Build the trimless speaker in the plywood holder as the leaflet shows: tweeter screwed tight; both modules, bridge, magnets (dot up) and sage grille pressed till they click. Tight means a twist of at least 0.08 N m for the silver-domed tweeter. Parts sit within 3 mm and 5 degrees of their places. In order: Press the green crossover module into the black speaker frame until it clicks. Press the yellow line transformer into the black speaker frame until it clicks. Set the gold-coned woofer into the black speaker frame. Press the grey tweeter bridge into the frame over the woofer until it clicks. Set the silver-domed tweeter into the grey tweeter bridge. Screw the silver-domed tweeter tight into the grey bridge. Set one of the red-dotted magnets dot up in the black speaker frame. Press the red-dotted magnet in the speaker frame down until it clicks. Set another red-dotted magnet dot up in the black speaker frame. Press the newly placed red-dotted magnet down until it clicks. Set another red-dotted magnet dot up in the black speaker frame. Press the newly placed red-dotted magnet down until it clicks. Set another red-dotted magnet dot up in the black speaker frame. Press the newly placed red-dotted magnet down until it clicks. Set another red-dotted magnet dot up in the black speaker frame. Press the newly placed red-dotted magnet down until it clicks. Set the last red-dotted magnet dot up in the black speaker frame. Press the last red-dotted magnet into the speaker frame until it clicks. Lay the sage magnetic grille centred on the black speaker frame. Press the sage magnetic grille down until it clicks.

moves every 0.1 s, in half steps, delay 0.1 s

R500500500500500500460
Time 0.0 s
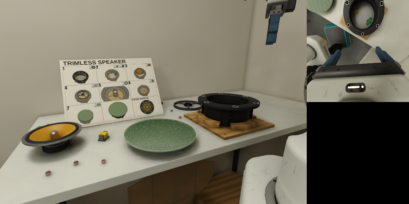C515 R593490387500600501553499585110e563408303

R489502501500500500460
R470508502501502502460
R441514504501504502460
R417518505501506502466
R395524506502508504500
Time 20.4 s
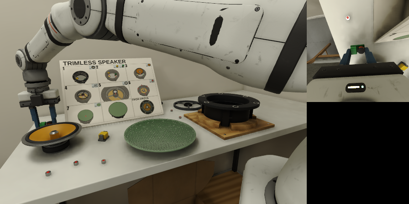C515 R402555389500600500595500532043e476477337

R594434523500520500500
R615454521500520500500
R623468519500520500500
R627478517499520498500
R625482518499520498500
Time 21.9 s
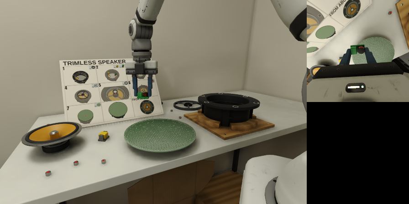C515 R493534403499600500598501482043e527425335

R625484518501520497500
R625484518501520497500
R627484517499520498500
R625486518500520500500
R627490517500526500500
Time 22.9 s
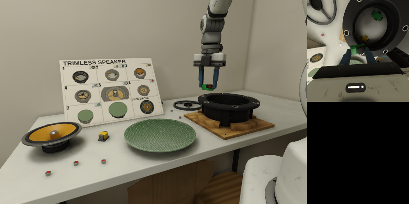C515 R557530412499600499577500436043e555420335

R621516515501558497500
R609518515501554497500
R584524510500542500500
R557528506500528500500
R529524503502514499500
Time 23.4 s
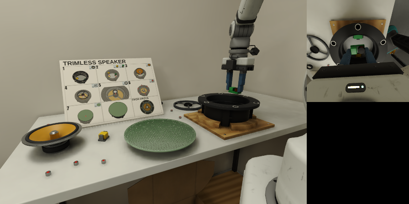C515 R584535415499600500541500409043e567424340

R508516503501506497500
hold
hold
hold
hold
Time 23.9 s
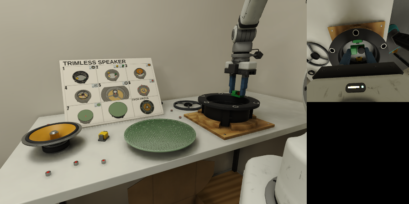C515 R586538416500600500537500407043e569426342

R500500500
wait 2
R498510501
R496524502
R496546502
R498564501
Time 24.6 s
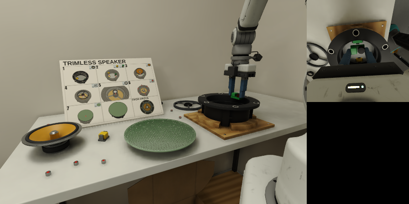C515 R586541416500600500537500407043e569427344

R499574498
R500572500
R500554500
R500534500
R500518500
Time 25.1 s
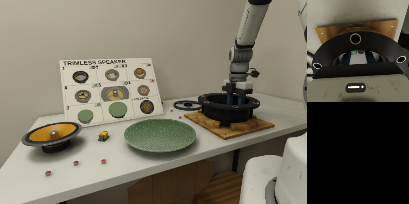C515 R586558416500600500537500407043e571434352

R499510498
hold
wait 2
R499504498
R500498500
hold
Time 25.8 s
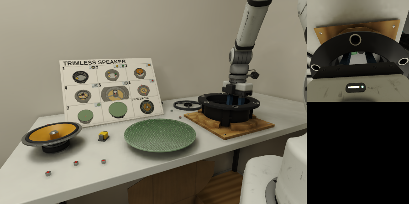C515 R586558416500600500537500407043e571434353

R501498502
hold
R501498502
R501502502
R500504500
R500506500
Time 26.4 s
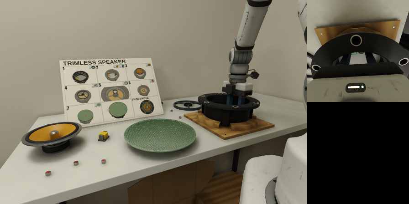C515 R586558417500600500537500407043e571435353

R500510500
hold
hold
hold
R500504500
R500498500
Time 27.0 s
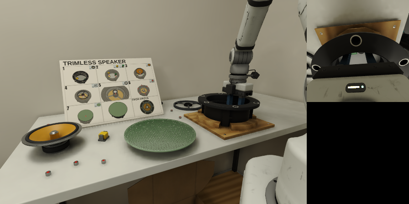C515 R586558417500600501538501407043e571435353

R501496497
hold
hold
hold
R500504500
R500506500
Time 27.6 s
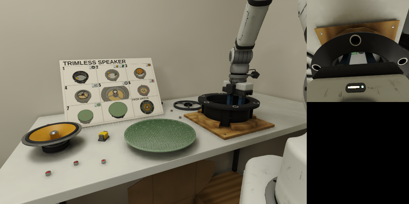C515 R586558416500600500537500407043e571434352

R500508500
R500508500
hold
hold
hold
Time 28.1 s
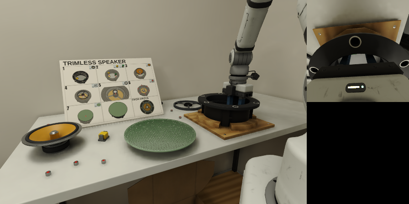C515 R586559416500600500537500407043e571435353

R500506500
R500512500
R500516500
R500520500
R500522500
R500518500
R500510500
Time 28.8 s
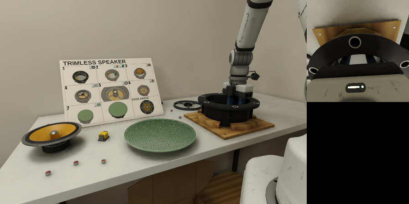C515 R586560416500600500537500407043e572435354

R500500500
R500498500
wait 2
R500498500500500500510
R500498500500500500507
hold
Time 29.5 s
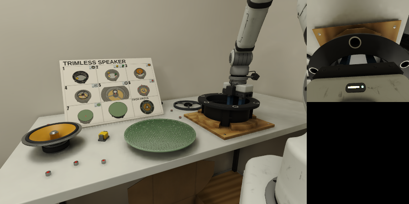C515 R586560416500600500537500407043e572435353

hold
R500490500
R500472500
R500448500
R498424501
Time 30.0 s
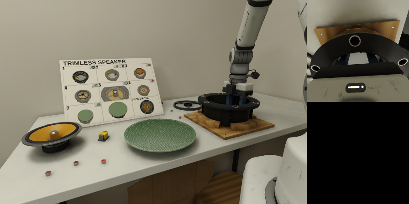C515 R586557416500600500537500407050e571434352

R491404500500496500500
R479390500500488500500
R452402494498470501500
R414436487498450501500
R387476478498436501500
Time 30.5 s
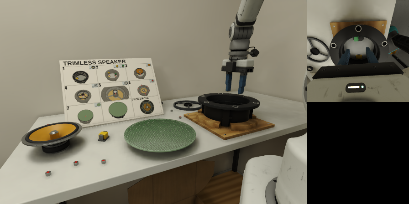C515 R582534416500600500546500411050e567424340

R378502470500432500500
R379514464501432502500
R380520462499432503500
R380522462498432501500
R381524463500434500500
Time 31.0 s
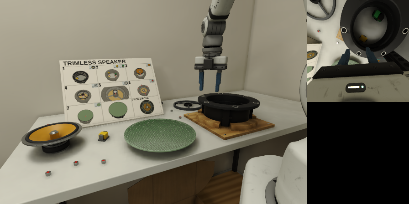C515 R552533408500600500588500452050e554419334

R382524461501434502500
R382522461499432503500
R380522462498432501500
R381524463498434501500
R380524462498434501500
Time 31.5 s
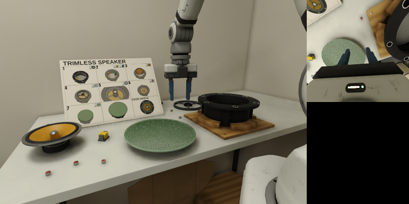C515 R521539398500600500599500511050e541419332

R381522463501434502500
R381522463501434502500
R381524463499434503500
R381524463498432501500
R380522462498432501500
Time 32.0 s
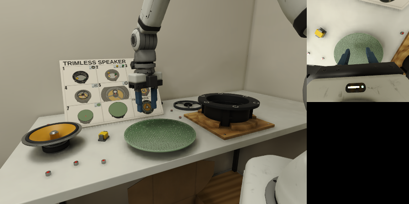C515 R490545388500600500577500564050e526423331

R383522462499436503500
R389524466499440503500
R408530472501448502500
R432534477500462500500
R459530487500476500500
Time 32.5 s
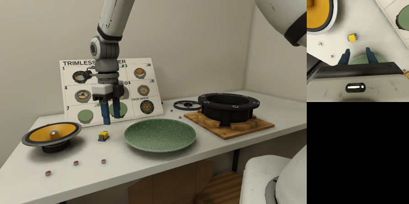C515 R462551379501600500531500595050e509430330

R484522495
R497512499
hold
hold
hold
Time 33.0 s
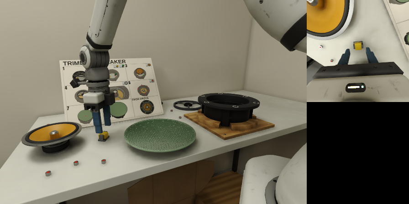C515 R457556377501600500521500598050e505434331

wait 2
R501510502
R501520502
R501530502500498500500
R501532502
R501526502
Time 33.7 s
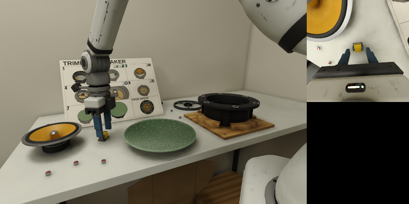C515 R457561377501600500520500598050e504435333

R501516502
R500506500
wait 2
R500500500500500500460
R500500500500500500460
R500500500500500500460
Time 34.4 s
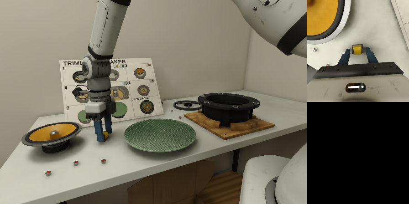C515 R457564378501600500520500598050e502438334

R500498500500500500460
R500498500501500502461
hold
hold
hold
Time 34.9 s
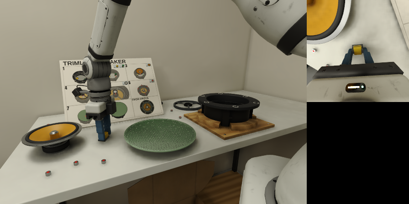C515 R457564378500600500520500598033e502437334

hold
R503482501
R508464503
R531450508500498500500
R560446516497496499500
R586448525497496499500
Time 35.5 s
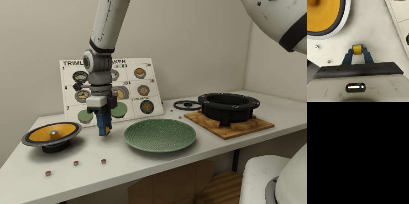C515 R459558378500600501519500598033e506434332

R602450530500496500500
R611454530502494499500
R613456531500494500500
R613460531499492498500
R615464530499490498500
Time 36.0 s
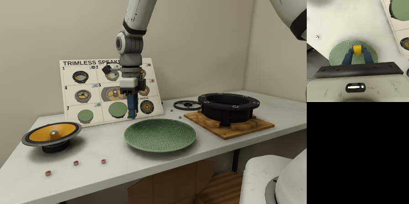C515 R484546386499600500515500599033e523423331

R616468527501486497500
R618472526500484500500
R620476525500480500500
R621480524500480500500
R621482524501478497500
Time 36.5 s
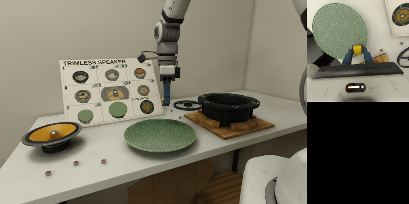C515 R514538393499600500502500600033e539418328

R620482522501478497500
R620484525499476498500
R620484530500474500500
R613490538500470500500
R602498539502468499500
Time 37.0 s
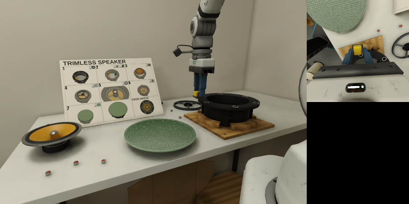C515 R545534399499600500482500598033e552416328

R577512534501474497500
R550522526499482498500
R522522516500490500500
R507518505
R500508500502498499500
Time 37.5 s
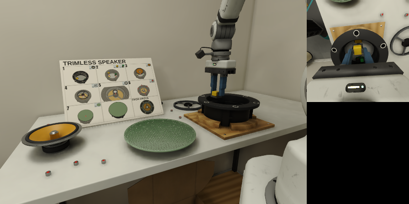C515 R563536407500600499463500593033e559420335

hold
hold
hold
hold
R501510502
R503524501
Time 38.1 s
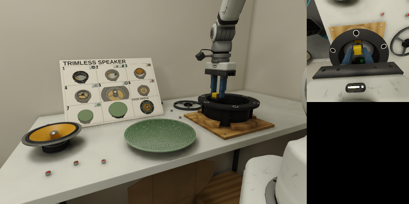C515 R563538407500600500462500593033e558420336

R503548501
R502566499500498500500
R500576500
R500572500
R500554500
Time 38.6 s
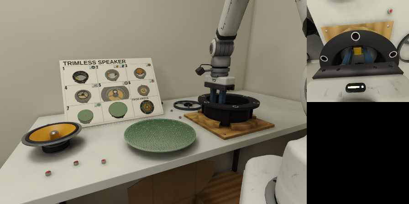C515 R563553407500600500461500592033e559425343

R499534498
R499516498
R500508500
R500504500
hold
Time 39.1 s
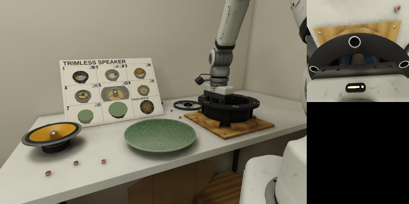C515 R563560407500600500461500592033e559429348

hold
R500506500
R500512500
R500518500
R500522500
hold
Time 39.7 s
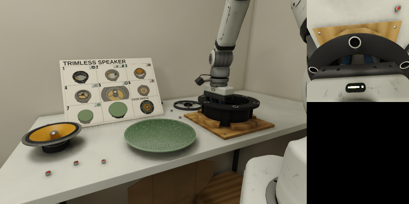C515 R563560407500600500461500592033e559430349

R500518500
R500510500
R500500500
R500498500
hold
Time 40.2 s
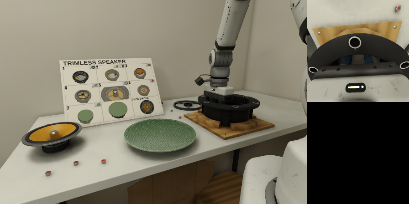C515 R563560407500600500461500592033e559430349

hold
R500498500498500501517
hold
hold
hold
hold
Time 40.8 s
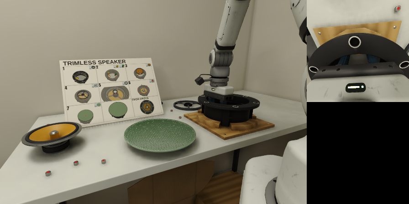C515 R563560407500600500461500592050e559429349

hold
R500490500
R500472500
R500446500
R500420500
R489404497
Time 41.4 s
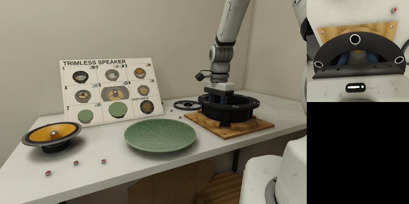C515 R563554407500600500461500592050e559427345

R472402490
R440426480500498500500
R404466469
R378498462
R369508463500498500500
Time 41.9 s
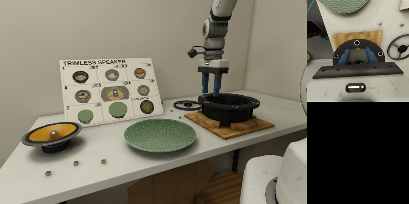C515 R551535403500600500461500592050e554418332

R369508463
R371508462
R371508462
R371508462
R370508464
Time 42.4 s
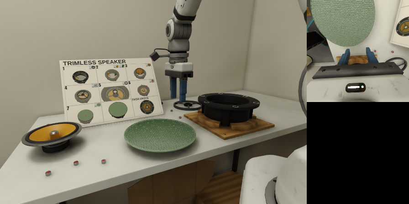C515 R518537393500600500460500592050e541417327

R369510463
R369510463498498501500
R369508463
R370508464
R370510464
